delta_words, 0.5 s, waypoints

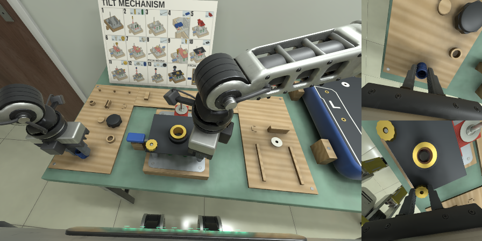R 53 359 169, 0 100 0, 34 0 94, 29. L -296 435 195, 0 100 0, 100 0 0, 25. Base. Head 2 55. Camera 465, 0 82 57, 100 0 0

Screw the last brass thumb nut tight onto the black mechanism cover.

R right 1 down 1 tipnear 1 cw 63 close 29 L right 0 tipaway 0 close 25 E501500
